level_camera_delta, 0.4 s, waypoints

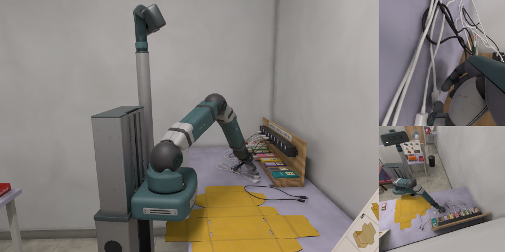R 372 573 1403, 64 77 2, -2 0 100, 11, tips 17 29 107, 17 66 107, 6 44 74. Base. Camera 580, -1 20 98, 100 3 0

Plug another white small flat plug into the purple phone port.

R500508515500499500501t500500500i500500500m500500500 B500500500
